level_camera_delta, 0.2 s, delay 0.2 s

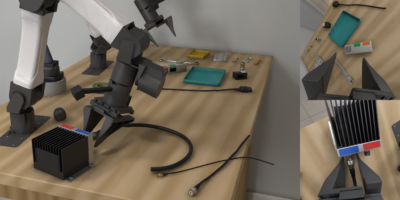R -132 461 938, -33 94 -11, -81 -23 54, 36. L 64 389 1652, 52 79 -33, -86 48 -19, 75. Camera 510, 1 36 93, 100 -1 0

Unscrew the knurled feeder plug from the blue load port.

R506495498449499423500 L500500500
